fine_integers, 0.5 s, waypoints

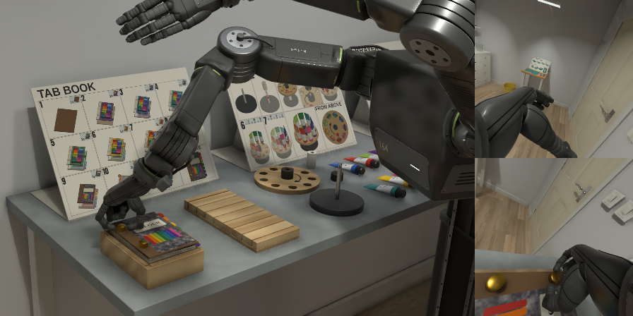R 642 -118 60, 0 0 -100, 95 -30 0, 13, tips 12 21 91, 15 56 92, 6 37 55, -8 34 48, -18 34 44. L 627 48 490, 65 -54 -53, -63 -77 0, 81, tips 13 10 103, 18 -89 104, 3 -90 105, -11 -90 102, -24 -88 86. Base. Camera 791 1031 643, -29 -89 -35, -95 30 4
64223,-11827,5968,-25321,-18576,56,1276,1229,2108,9085,1510,5576,9176,560,3711,5473,-791,3447,4841,-1809,3420,4396,62750,4754,49008,23478,-8400,13008,8060,1265,1032,10331,1773,-8901,10426,335,-8950,10525,-1054,-9011,10210,-2364,-8788,8574,0,0,0

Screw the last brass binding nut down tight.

64270,-11895,5997,-22411,-21894,-10,479,1502,2625,9062,1537,5169,9174,560,3646,6236,-789,3416,5545,-1811,3261,5022,62754,4777,49015,23475,-8397,13023,8060,1265,1032,10331,1773,-8901,10426,335,-8951,10525,-1054,-9011,10209,-2364,-8788,8574,3,1,-1
